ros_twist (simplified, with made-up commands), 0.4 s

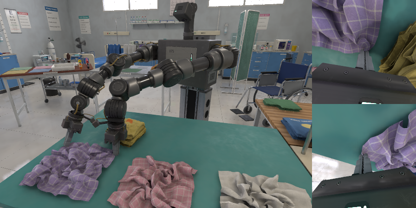R 794 -195 796, 45 -7 -89, 15 99 0, 2. L 684 38 794, 6 -5 -100, -91 -41 -4, 1. Base. Camera 1061 580 1277, -71 -59 -37, -64 77 0

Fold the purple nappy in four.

right_twist: {linear: {x: -0.002, y: -0.002, z: 0.029}, angular: {x: 0.04, y: 0.01, z: -0.01}}
right_gripper: {position: 0.000}
left_twist: {linear: {x: 0.003, y: 0.004, z: 0.030}, angular: {x: -0.03, y: -0.06, z: -0.03}}
left_gripper: {position: 0.000}
cmd_vel: {linear: {x: 0.000, y: 0.000}, angular: {z: 0.000}}
